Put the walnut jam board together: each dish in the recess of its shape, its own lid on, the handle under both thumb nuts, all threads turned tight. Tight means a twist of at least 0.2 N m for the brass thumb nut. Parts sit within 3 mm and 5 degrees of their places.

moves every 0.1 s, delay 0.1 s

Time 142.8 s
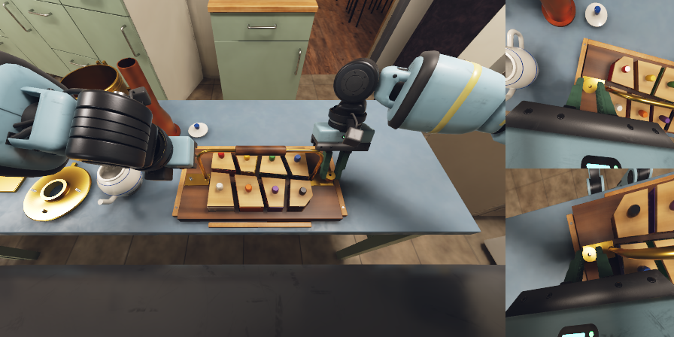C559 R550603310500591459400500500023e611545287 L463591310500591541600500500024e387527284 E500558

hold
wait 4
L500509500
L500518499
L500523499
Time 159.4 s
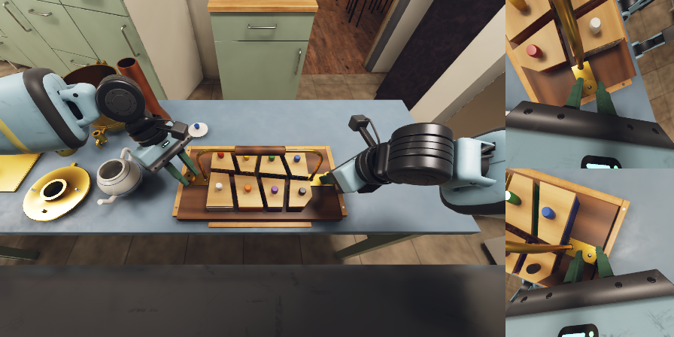C559 R549605311479591536585499552023e631559264 L464606309534591477444500417024e383544280 E500558

R500501499499531500500 L500499500501552500500
R500501499499518501500 L500499500501544500500e527497518
R500501499499506501500 L501499501500532500500
L501499501500518500500
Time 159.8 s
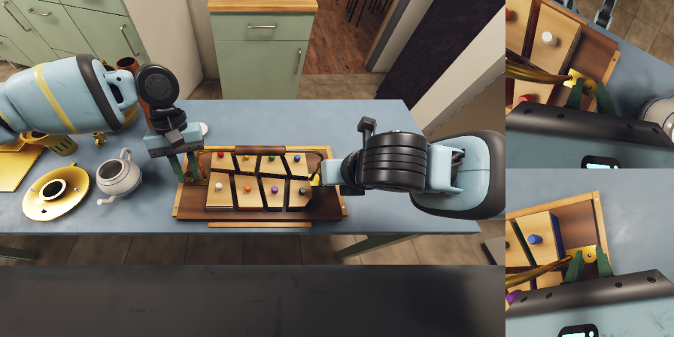C559 R550604311500591542600499502023e624564270 L463606308509591460402500478024e395544289 E500558

hold
L502499501501501500500
hold
R499501499499499500510 L502499501501499500510
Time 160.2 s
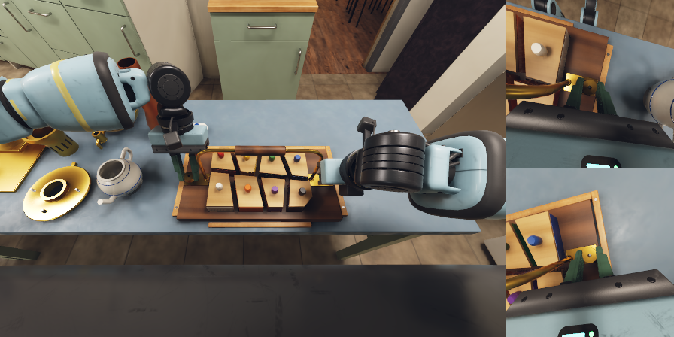C559 R550605311500591542600499500023e624564271 L463606308500591459400500500024e398544291 E500558

R499501499499489500508 L502499501501489500507
R499501499499476501500 L502499501501476500500
R500500500500465501500 L501500500500463500500e479500487
R499499499500458501500e522479480 L500501500500455500500
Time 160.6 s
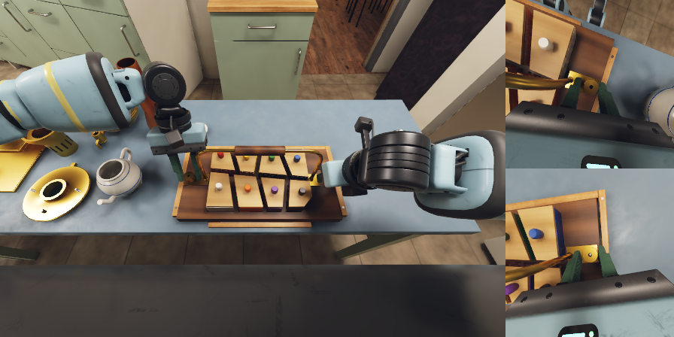C559 R549605311493591540599500517031e627563268 L463606308507591460401500484031e395544290 E500558

R499499499500456500500 L500500501500451500500
R500499500501456500500 L500500501500449500500
R500500500501457501500 L500501501500450500500e473498476
R500499500501458501500 L500501501501451500500
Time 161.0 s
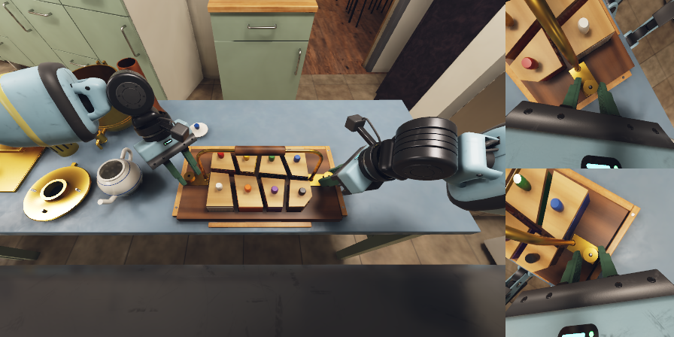C559 R549605311471591528569500573031e634556261 L464606309531591474436500423031e383544281 E500558

R500500500500457500500 L500500502501454500500
R500500500501457500500e494497511 L500500501500459500500
R500500500501455500500 L500500501500462499500
R500500499501452500500 L500500501500465499500e493498492
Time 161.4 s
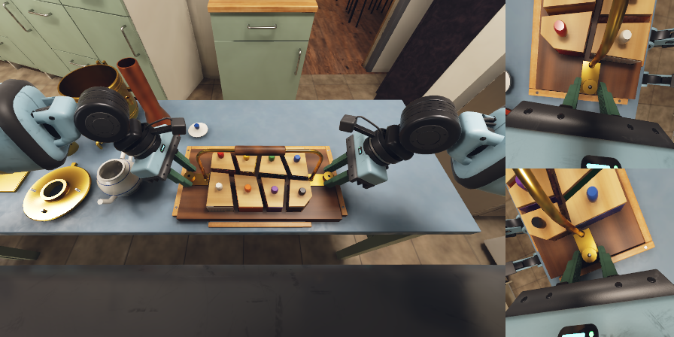C559 R549605311459591505512500599031e634554263 L464606309540592500498501400031e375543272 E500558

R500500499500449500500 L499500501500466500500
R500501499500446500500 L499500501500464500500
R501501499501443500500e471500531 L500500501500462500500
R501500499501441500500e470493531 L500500501500460500500
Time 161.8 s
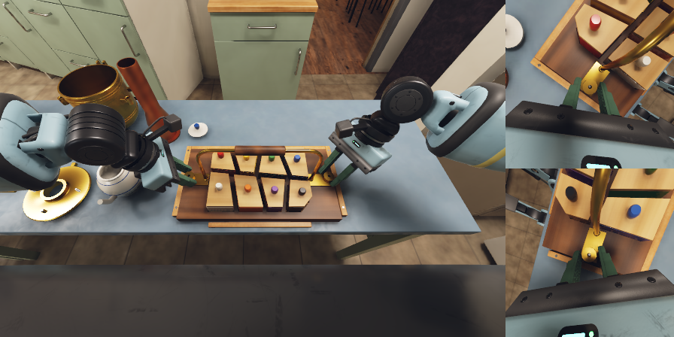C559 R549605310467591475441500581031e625555273 L464606309535591520549501413031e373543270 E500558

R502500500501444500500 L500500501500461499500
R501500500500455500500 L499500501500466499500
R501500500500471500469 L499500500500477500469
R500500500500498500500e500497501 L500500500500498500500
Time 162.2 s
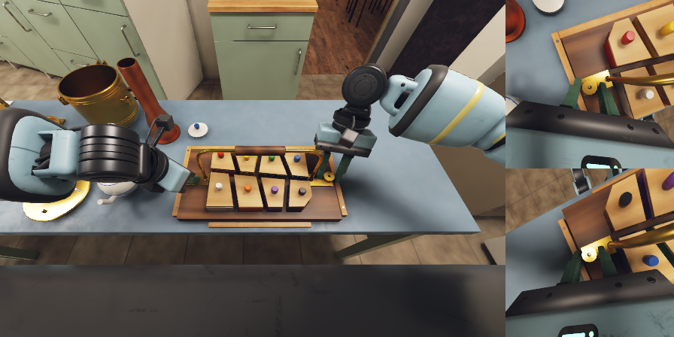C559 R549605310491591460402500521031e613554284 L464606310522591534584500446031e378546275 E500558

R499501499500523500500e513498491 L501500499500518500500e492493493
R499501500500543500500 L501500500500532500500
R498501500500554500500 L501501499500539501500
R498500501500558500500e532500470 L500500499500539501500
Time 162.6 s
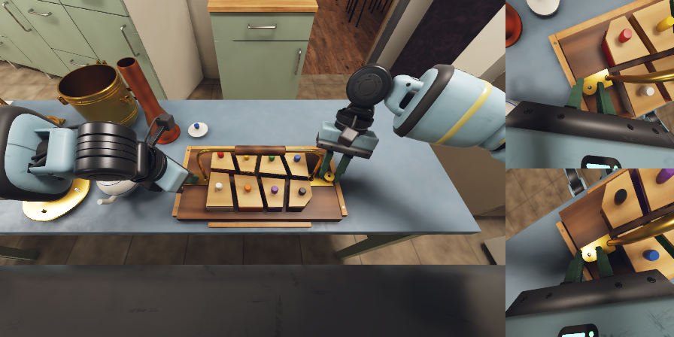C559 R549604310484591462408500538024e617553281 L464606310526591531577500436023e376545273 E500558

R498500501500557500500 L500500499499538500500
R498500501499554500500 L500500499500536501500e500493501
R499500501499550500500 L500500499500533501500
R499500501499547500500 L500500499500534501500
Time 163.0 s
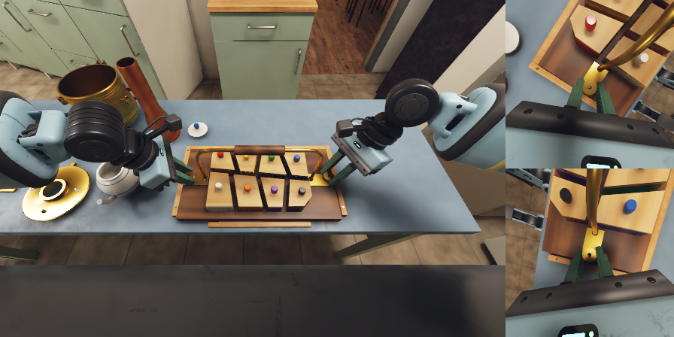C559 R549605310461591487467500594023e629553269 L464606309539591513531500405023e373542271 E500558

R499500501499544500500 L500500499500536501500
R499500501499543500500 L500500499500540501500
R499500500499542500500 L500500500500544500500e518500519
R499500500499541501500e497512498 L500500500500547500500
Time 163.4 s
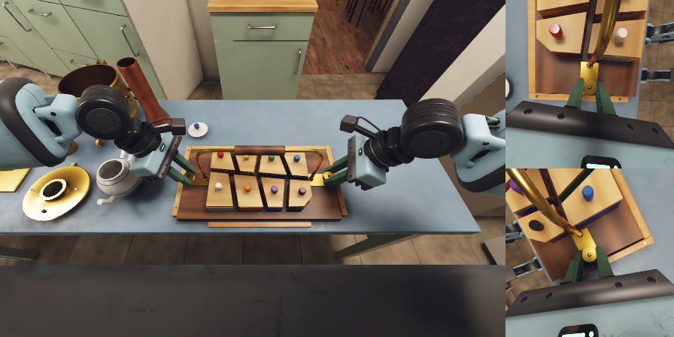C559 R549605311462591515535499594023e635553261 L464606309540591491477500403023e377543275 E500558

R499500500499541501500 L500500500500550500500
R500501500499543501500 L500500500500551500500
R500501500498544500500 L500499501500549500500e531499524
R500501500498543500500 L500499501500546500500
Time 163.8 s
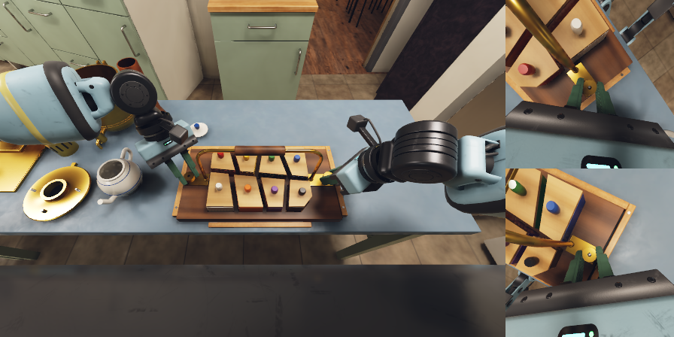C559 R549605311478591535583499555023e633558262 L463606308523591466417500444023e388544284 E500558

R500501500499537501500 L501499501500538500500
R500501500499524501510 L501499502501524500510
R499501499499499501508 L502499502501499500508
R499501499500477500500 L502500501500477501500e487498492
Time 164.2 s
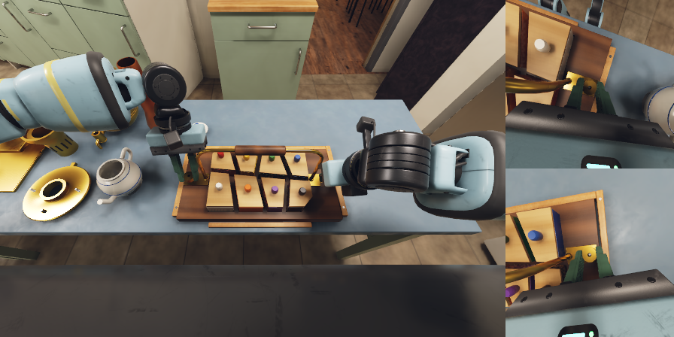C559 R550604311498591541600500506027e625564270 L463606308503591459400501495028e397543291 E500558

R500500500500463500500 L500501500500462500500
R499499500500457501500e521478481 L500500500500454500500
R500499500500456501500 L500501500500450500500
R500499500501457501500 L500501502500449500500e471497476
